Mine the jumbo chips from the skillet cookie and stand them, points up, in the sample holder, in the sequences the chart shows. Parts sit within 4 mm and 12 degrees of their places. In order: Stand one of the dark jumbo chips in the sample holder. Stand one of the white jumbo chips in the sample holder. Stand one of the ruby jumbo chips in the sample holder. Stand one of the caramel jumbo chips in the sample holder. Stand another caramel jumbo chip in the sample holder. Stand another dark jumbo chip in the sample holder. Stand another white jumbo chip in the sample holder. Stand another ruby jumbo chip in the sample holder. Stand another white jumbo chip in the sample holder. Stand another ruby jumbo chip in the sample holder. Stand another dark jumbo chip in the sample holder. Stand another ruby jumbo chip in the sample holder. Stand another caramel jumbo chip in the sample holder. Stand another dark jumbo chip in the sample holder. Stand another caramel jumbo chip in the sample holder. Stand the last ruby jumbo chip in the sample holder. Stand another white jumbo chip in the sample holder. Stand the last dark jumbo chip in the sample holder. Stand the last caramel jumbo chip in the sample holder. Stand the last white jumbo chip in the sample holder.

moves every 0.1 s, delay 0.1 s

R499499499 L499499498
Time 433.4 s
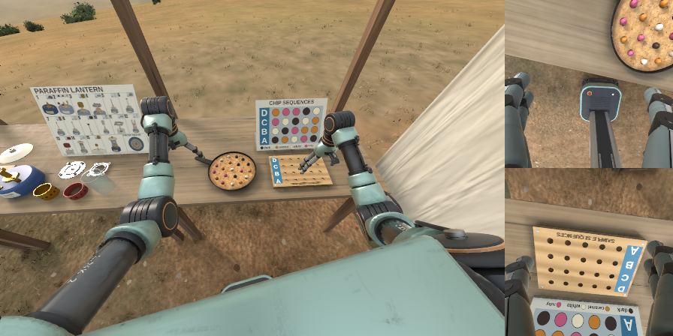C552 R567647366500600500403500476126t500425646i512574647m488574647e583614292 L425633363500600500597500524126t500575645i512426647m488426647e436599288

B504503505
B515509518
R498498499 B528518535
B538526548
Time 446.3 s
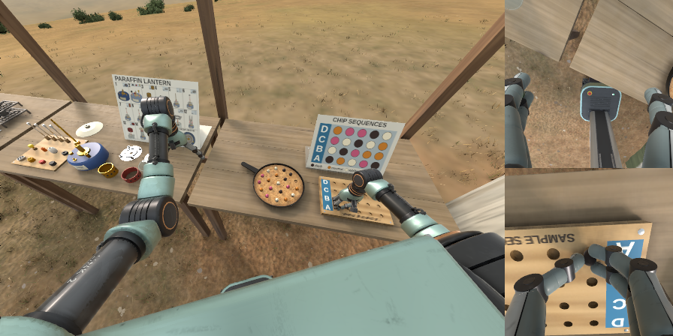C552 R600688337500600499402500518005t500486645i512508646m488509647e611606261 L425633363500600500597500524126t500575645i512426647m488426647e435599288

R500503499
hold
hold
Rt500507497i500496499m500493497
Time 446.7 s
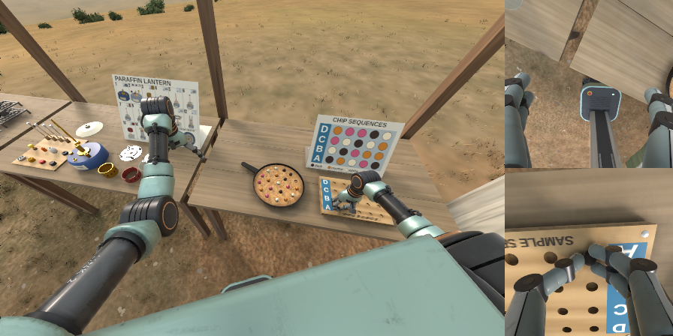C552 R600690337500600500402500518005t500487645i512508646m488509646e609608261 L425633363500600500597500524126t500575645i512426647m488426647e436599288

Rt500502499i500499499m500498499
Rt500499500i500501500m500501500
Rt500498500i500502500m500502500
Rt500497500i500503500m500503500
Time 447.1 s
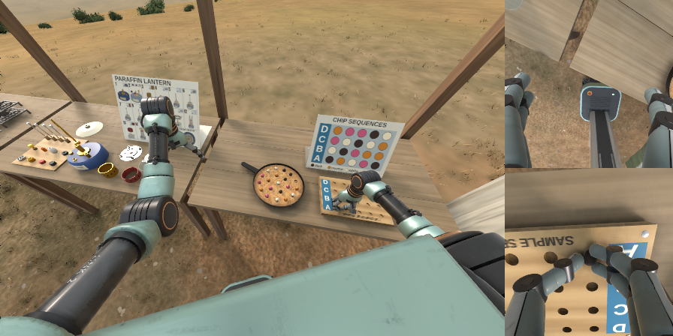C552 R600689337500600500402500518007t500485645i512509646m488510647e609608261 L425633363500600500597500524126t500575645i512426647m488426647e436599288

Rt500496500i500504500m500504500
Rt500495500i500508500m500507500
Rt500494500m500508500
Ri500504500m500507500
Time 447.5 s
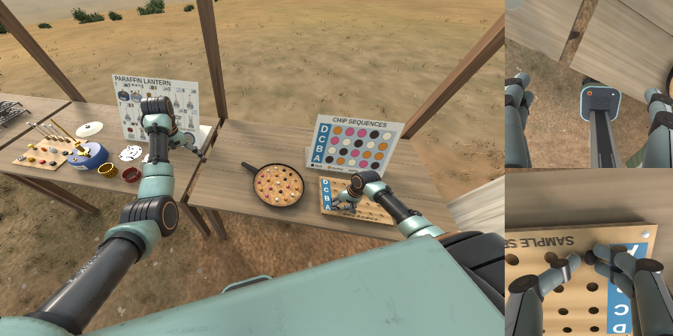C552 R600690337500600500402500518017t500481645i512515646m488515646e609608261 L425633363500600500597500524126t500575645i512426647m488426647e435599288

Rt500496500m500505500
Rt500501500i500499500m500500501
Rt500506499i500497499m500495499
Rt500510497i500494498m500492498
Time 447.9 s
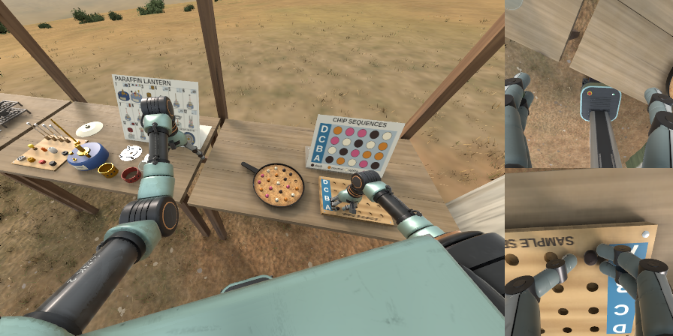C552 R600690337500600500402500518023t500478645i512517646m488519646e609608261 L425633363500600500597500524126t500575645i512426647m488426647e435599288

Rt500509497i500494498m500492498
R499498499t500506498m500494499
R499494499t500495503i500505502m500504502
R499489498m500506502
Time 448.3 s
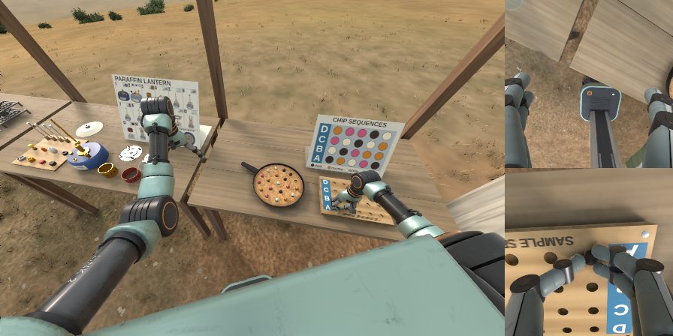C552 R600689337500600500402500518007t500487643i512511645m488512645e609608261 L425633363500600500597500524126t500575645i512426647m488426647e435599288

R499483498
R497478499
R490478501m500501500
R480481502i500501500
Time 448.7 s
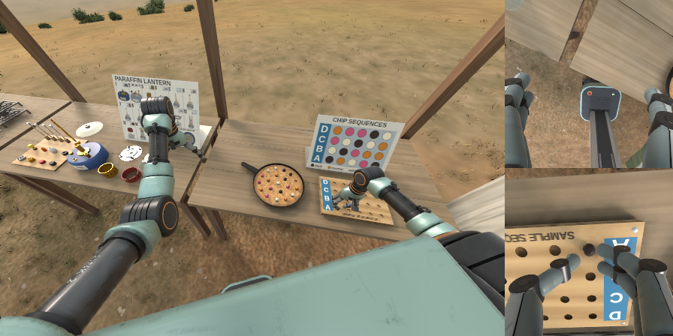C552 R599682337500600500402500518019t500481646i512517647m488517647e613604261 L425633363500600500597500524126t500575645i512426647m488426647e435599288

R467486505
R456493506
R450497507
R447498507
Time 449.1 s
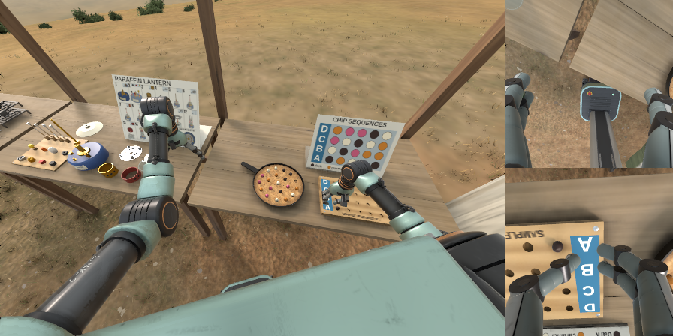C552 R584678339500600500402500518019t500481646i512517647m488518647e607610263 L425633363500600500597500524126t500575645i512426647m488426647e435599288

R446499508
R448499507
R446499507
R447500507
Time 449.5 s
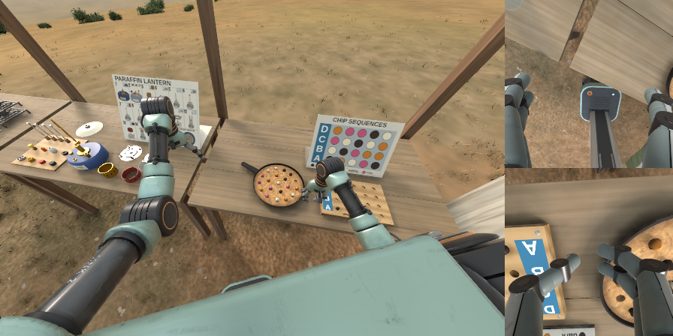C552 R561678343500600500402500518019t500481646i512518647m488518647e586624266 L425633363500600500597500524126t500575645i512426647m488426647e436599288

R447502508
R447503508
R452504506
R457504505
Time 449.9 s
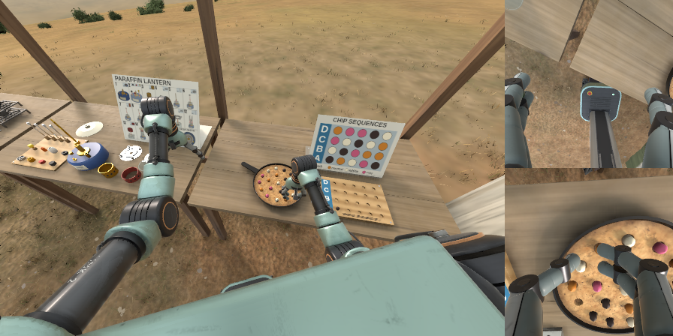C552 R539679347500600499402500518019t500481646i512518647m488518647e561630269 L425633363500600500597500524126t500575645i512426647m488426647e436599288

R471503504
R482502502
R493501500
hold
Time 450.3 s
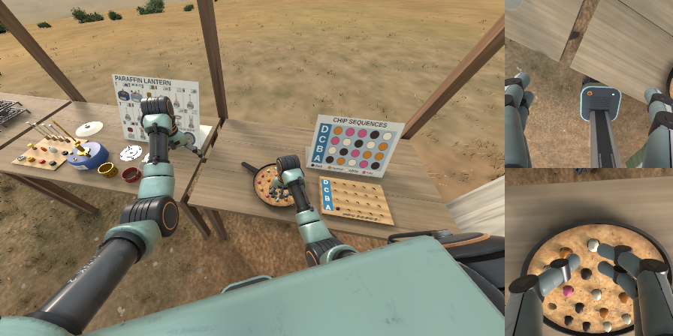C552 R528681348500600499402500518019t500481646i512518647m488518647e548630271 L425633363500600500597500524126t500575645i512426647m488426647e436599288

hold
hold
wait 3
R501500499
hold
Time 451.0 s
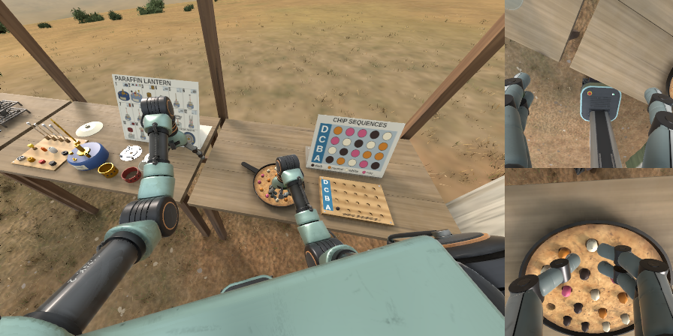C552 R528681348500600500402500518019t500481646i512518647m488518647e547630271 L425633363500600500597500524126t500575645i512426647m488426647e436599288

hold
hold
R499503499
R498508498
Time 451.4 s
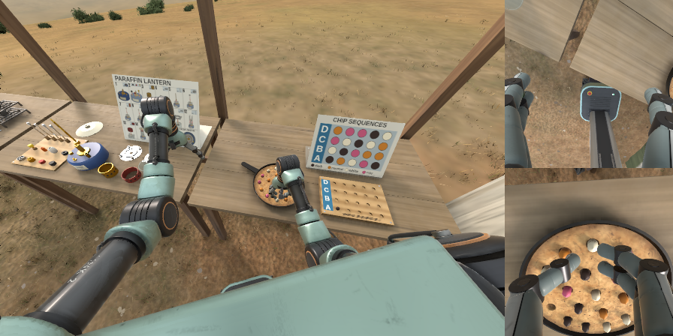C552 R528681348500600500402500518019t500481646i512518647m488518647e547630271 L425633363500600500597500524126t500575645i512426647m488426647e436599288

R498512497
R498514498
R499512499
R500510499
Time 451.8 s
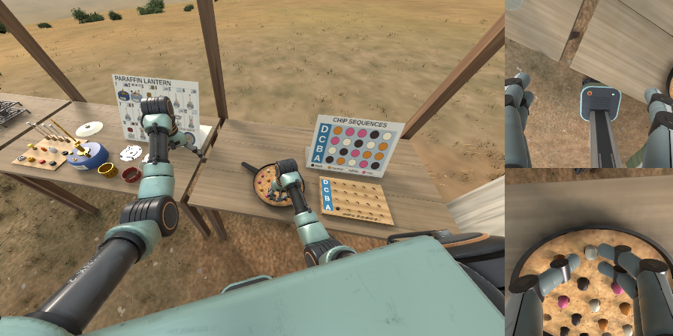C552 R527687348500600499402500518019t500481646i512518647m488518647e546630271 L425633363500600500597500524126t500575645i512426647m488426647e436599288

R500506499
R500504499
hold
hold
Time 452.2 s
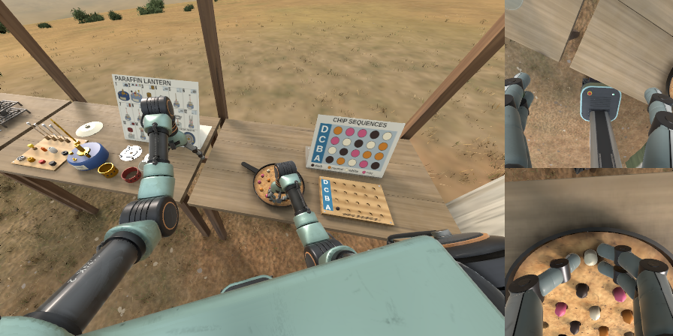C552 R527690348500600500402500518019t500481646i512518647m488518647e546630271 L425633363500600500597500524126t500575645i512426647m488426647e436599288

Rt500505500i500496500m500496500
Ri500495500m500495500
R500500499t500506500i500495500m500495500
Rt500499500i500495500m500495500
Rt500498500i500495500m500495500
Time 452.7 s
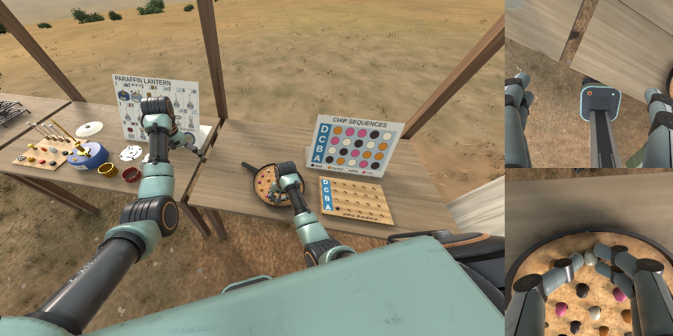C552 R527690348500600500402500518011t500486646i512513647m488514647e546630271 L425633363500600500597500524126t500575645i512426647m488426647e436599288

Ri500495500m500499500
Rt500502499i500499499m500499499
Rt500506498i500498499m500497499
Rt500510497i500496498m500494498
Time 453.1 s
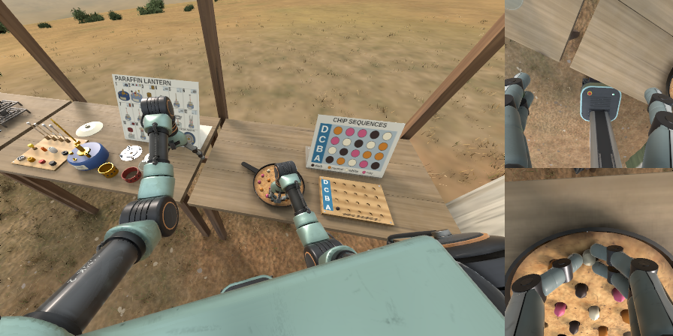C552 R527690348500600500402500518009t500484646i512510647m488511647e546630271 L425633363500600500597500524126t500575645i512426647m488426647e436599288

Rt500510496i500493497m500493497
hold
Rt500508497i500492497m500493497
Ri500493497
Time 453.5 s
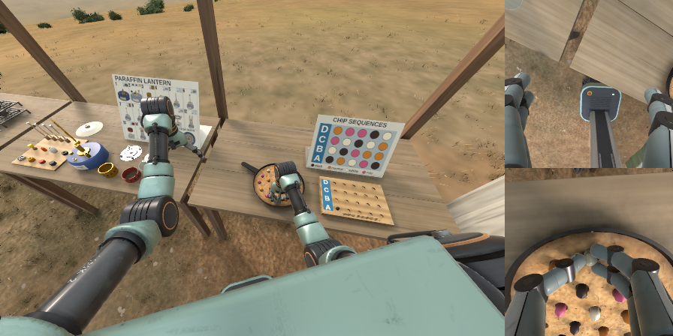C552 R527690348500600500402500518005t500487645i512510646m488510646e546630271 L425633363500600500597500524126t500575645i512426647m488426647e436599288

hold
hold
R500498499
R500497499
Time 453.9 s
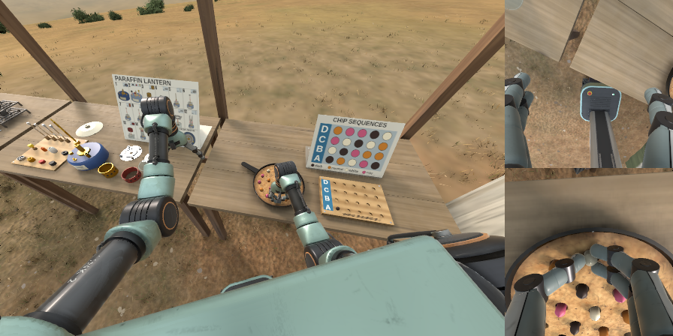C552 R527690348500600500402500518005t500487645i512510646m488510646e546630271 L425633363500600500597500524126t500575645i512426647m488426647e436599288

R500495499
R500494499
R500492499
R501489499
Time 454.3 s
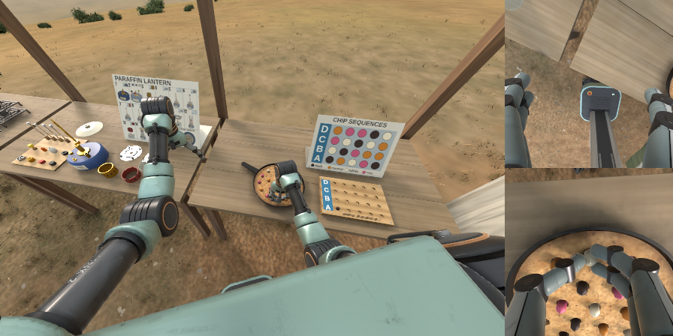C552 R527688348500600500402500518005t500487645i512510646m488510646e546630270 L425633363500600500597500524126t500575645i512426647m488426647e436599288

R507484499
R515482499
R529481499
R542484499
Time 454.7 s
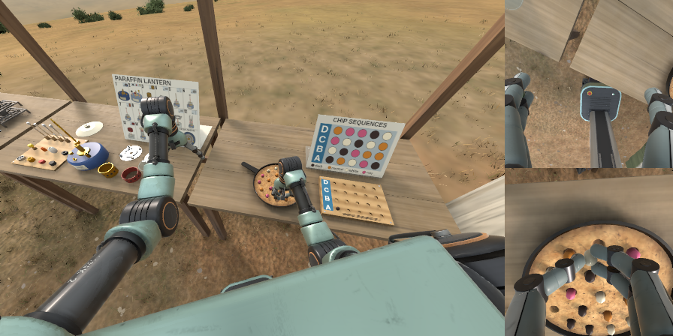C552 R532682348500600500402500518005t500487645i512510646m488510646e549630271 L425633363500600500597500524126t500575645i512426647m488426647e436599288

R552489500
R556494500
R558498500
R557499500
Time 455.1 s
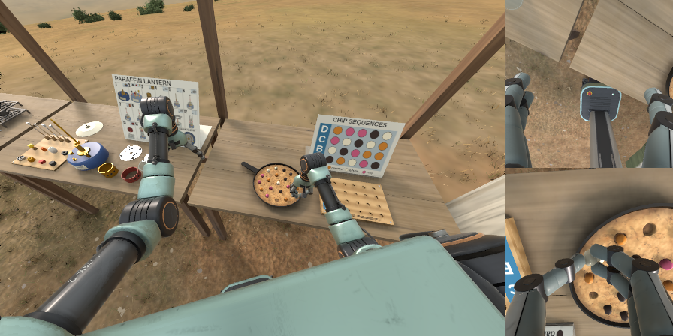C552 R554678348500600500402500518005t500487645i512510646m488510646e569628271 L425633363500600500597500524126t500575645i512426647m488426647e436599288

R557499500
R557499500
R556502499
R556503499
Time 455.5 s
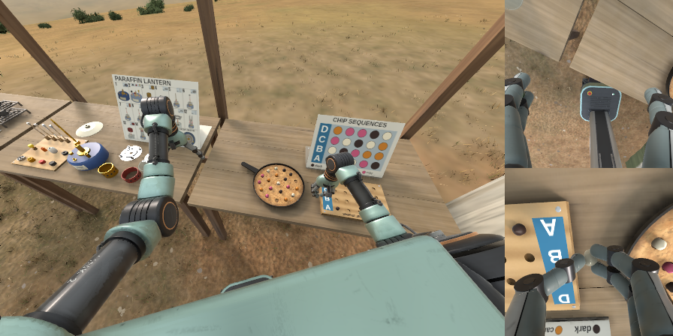C552 R578678349500600499402500518005t500487645i512510646m488510646e592619271 L425633363500600500597500524126t500575645i512426647m488426647e436599288

R551504499
R546504500501501499500
R531503499
R518501499
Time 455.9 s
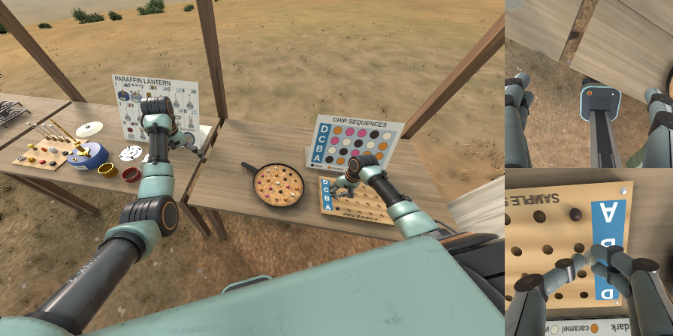C552 R599681349500600500402500519005t500487645i512510646m488510646e605610270 L425633363500600500597500524126t500575645i512426647m488426647e435599288

R507500499
hold
hold
hold
hold
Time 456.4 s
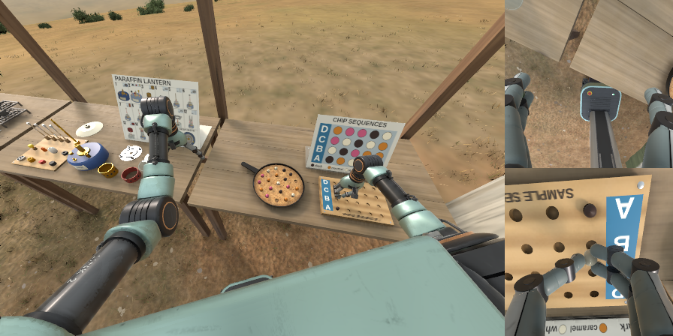C552 R602681349501600500402500519005t500487645i512510646m488510646e607608271 L425633363500600500597500524126t500575645i512426647m488426647e435599288

R499498498
R498498498
hold
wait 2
R499503499
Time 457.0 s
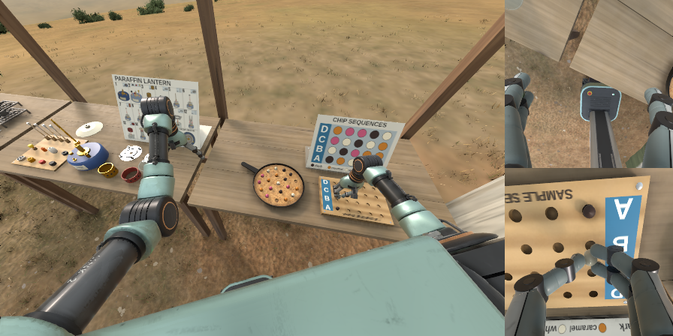C552 R602681349501600500402501519005t500487645i512510646m488510646e607608270 L425633363500600500597500524126t500575645i512426647m488426647e435599288

R499508499
R499512499
R499513499
R499512498
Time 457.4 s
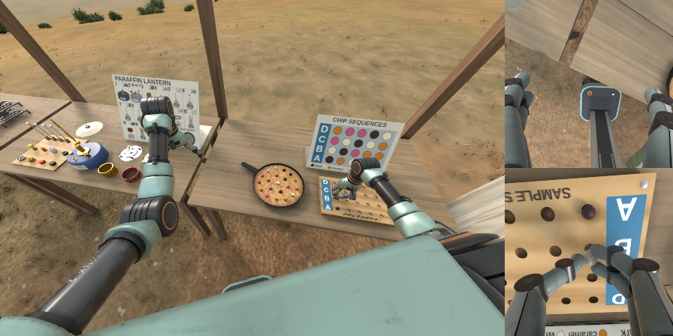C552 R602685349500600500402500519005t500487645i512510646m488510646e605610271 L425633363500600500597500524126t500575645i512426647m488426647e435599288

R499509498
R499506499
R500503499
R500501499
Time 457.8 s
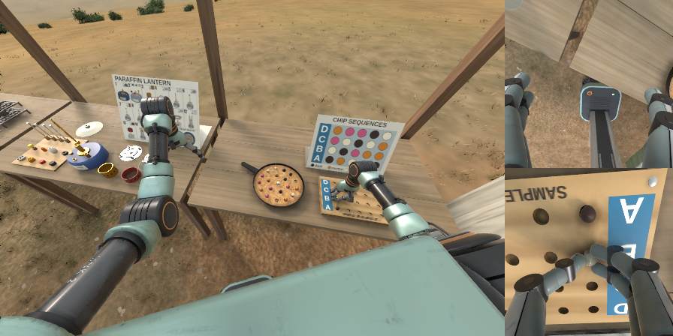C552 R602689349500600500402500519005t500487645i512510646m488510646e602612271 L425633363500600500597500524126t500575645i512426647m488426647e435599288

hold
hold
Rt500504499i500497499m500496499
Rt500501500i500500501m500499500
Rt500498500i500502500m500502500
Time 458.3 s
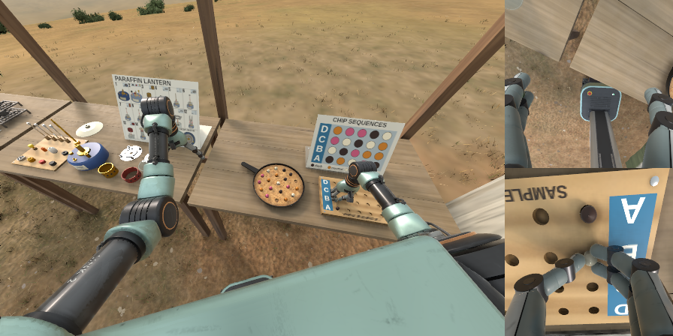C552 R602690349501600500402501519006t500487645i512510646m488510646e602612271 L425633363500600500597500524126t500575645i512426647m488426647e436599288

Rt500497500i500503500m500503500
Rt500496500i500504500m500504500
R499499498t500496500i500504500m500504500
Ri500504500m500504500
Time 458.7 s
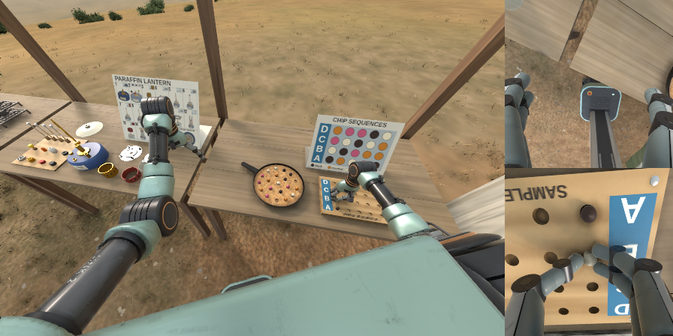C552 R602690349501600500402501519011t500484645i512512646m488513646e602612271 L425633363500600500597500524126t500575645i512426647m488426647e436599288

Rt500497500
R500496499
R499492499
R499486499t500501500i500502500m500501500
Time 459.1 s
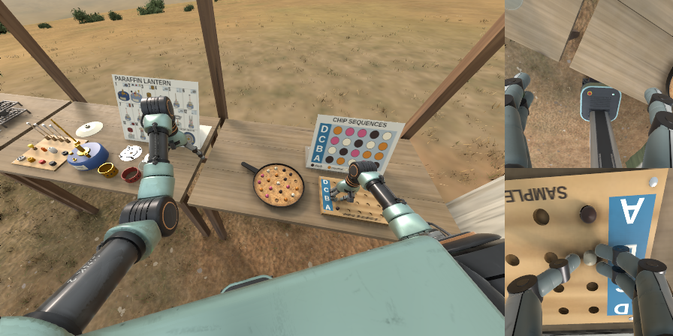C552 R602689349501600500402501519018t500481645i512515646m488516646e602612271 L425633363500600500597500524126t500575645i512426647m488426647e436599288

R499480499
R494477500
R486478503t500500501m500501501
R474484507500499501500
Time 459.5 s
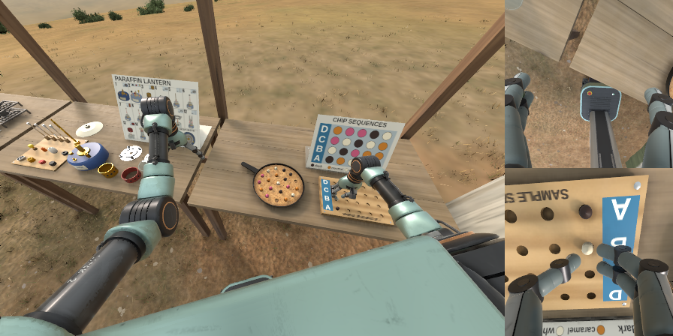C552 R600681349501600500402501519018t500482645i512517646m488516646e605609270 L425633363500600500597500524126t500575645i512426647m488426647e435599288

R462490511
R454496513i500500501
R450498515
R449499515
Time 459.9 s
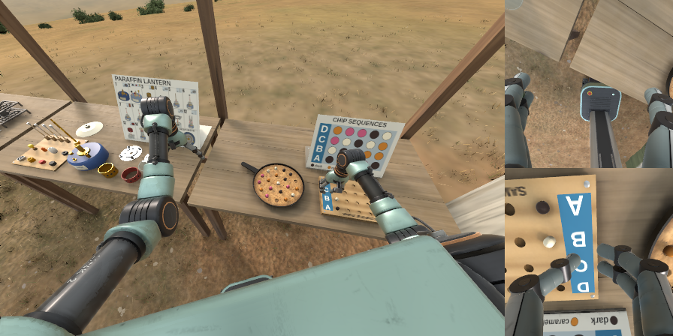C552 R584678355500600500402500518019t500482646i512517647m488517647e597615274 L425633363500600500597500524126t500575645i512426647m488426647e435599288

R448499515
R450500514
R449502515
R452503514
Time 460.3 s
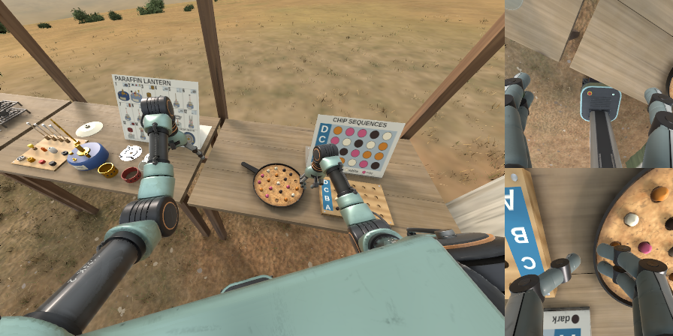C552 R563679361500600500402500518019t500482646i512517647m488517647e577622281 L425633363500600500597500524126t500575645i512426647m488426647e436599288

R455504513
R464504509
R477503505
R488501502
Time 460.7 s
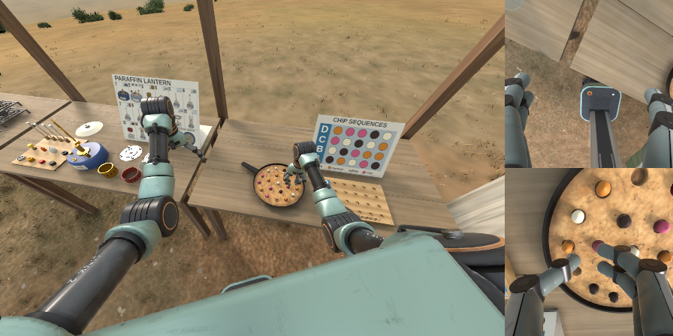C553 R546681366500600500402500518019t500482646i512517647m488517647e561623287 L425633363500600500597500524126t500575645i512426647m488426647e436599288

hold
R500499499
hold
hold
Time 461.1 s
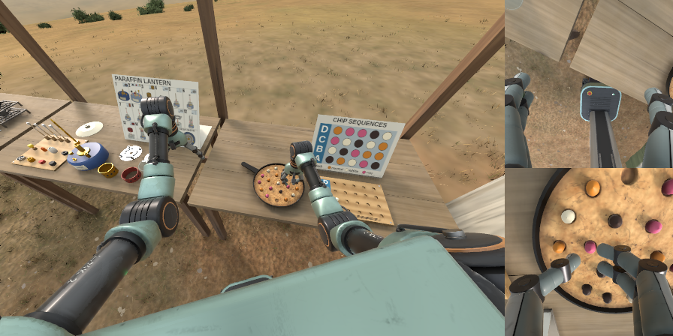C552 R544681367500600500402500518019t500482646i512517647m488517647e558623288 L425633363500600500597500524126t500575645i512426647m488426647e436599288

hold
hold
R501499499
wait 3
R500503499
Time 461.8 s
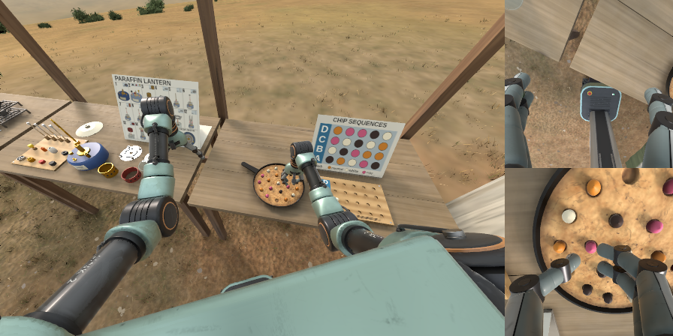C552 R544681367500600500402500518019t500482646i512517647m488517647e558623288 L425633363500600500597500524126t500575645i512426647m488426647e436599288

R500508499
R499512499
R499514499
R499513499
